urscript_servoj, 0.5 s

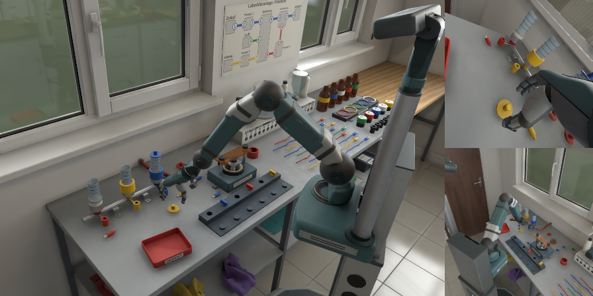R joints -10 43 107 -7 0, 633 119 64, 0 0 -100, 98 18 0, 67, tips 15 6 124, 22 88 126, 4 88 126. Torso joints 653. Base. Camera 23 1099 1025, 33 -78 -53, -91 -42 5
servoj([-0.1795, 0.7509, 1.8603, -0.1186, 0.0025])
rq_move(77)
set_thumb([0.015, 0.006, 0.124])
set_index([0.022, 0.088, 0.126])
set_middle([0.004, 0.088, 0.126])
set_torso([0.653])
set_base([0.000, 0.000, 0.0000])

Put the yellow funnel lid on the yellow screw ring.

servoj([-0.1794, 0.7828, 1.8459, -0.1346, 0.0036])
rq_move(134)
set_thumb([0.015, 0.018, 0.124])
set_index([0.021, 0.078, 0.126])
set_middle([0.004, 0.076, 0.126])
set_base([0.000, 0.000, 0.0003])
